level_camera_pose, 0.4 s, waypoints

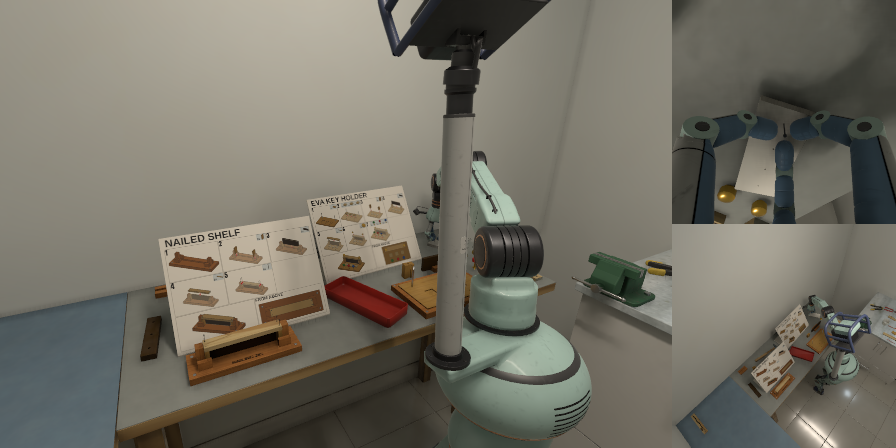R 425 611 1437, -1 100 0, 78 0 63, 14, tips 0 -15 132, 13 8 133, -13 8 133. Base. Camera 634, 0 35 94, 100 0 0
R606653609499600500578500563014t500500500i500500500m500500500 B500500500

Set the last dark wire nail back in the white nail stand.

R606653609499600500578500563004t500505500i496497500m504497500
